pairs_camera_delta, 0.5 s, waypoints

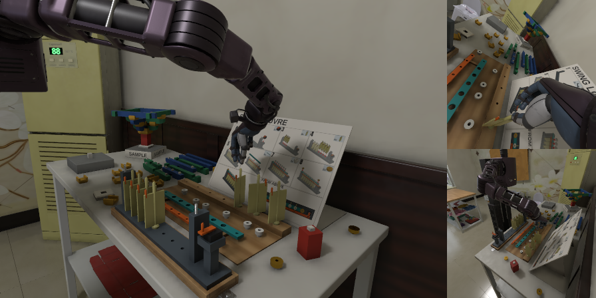R 45 28 759, -4 97 22, -37 -22 90, 13, tips 13 27 104, 20 52 106, 5 52 106, -8 34 55, -18 33 50. Base. Camera 1143, 2 -97 -23

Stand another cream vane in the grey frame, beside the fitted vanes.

position x=+12 y=+6 z=+9 rotation rx=+0.0 ry=+1.7 rz=-0.4 grip=+1 thumb thumb_x=+0 thumb_y=+0 thumb_z=+0 index index_x=+0 index_y=+0 index_z=+0 middle middle_x=+0 middle_y=+0 middle_z=+0 ring ring_x=+0 ring_y=+0 ring_z=+1 little little_x=+0 little_y=+0 little_z=+0 | base forward=+0 left=+0 turn_left=+0.0
